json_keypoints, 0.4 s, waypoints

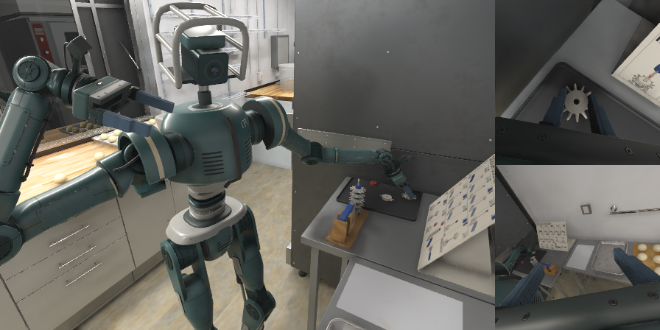R 230 -243 553, 67 64 -37, 67 -74 -8, 110. L 383 761 25, 51 34 -79, 58 -82 2, 34. Base. Camera 721 -463 677, -68 60 -41, 68 73 -5
{"right": {"points": [149.6, -320.6, 597.2, 186.7, -195.1, 558.5, 273.3, -291.4, 547.5]}, "left": {"points": [321.9, 720.0, 120.0, 398.6, 739.3, 25.8, 367.5, 783.4, 25.0]}, "base": [0.0, 0.0, 0.000]}

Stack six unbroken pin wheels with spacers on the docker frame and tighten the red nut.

{"right": {"points": [149.7, -320.3, 597.0, 186.8, -194.8, 558.3, 273.4, -291.1, 547.3]}, "left": {"points": [321.0, 718.5, 137.6, 387.7, 750.4, 42.6, 376.2, 766.9, 42.2]}, "base": [0.1, 0.0, 0.000]}
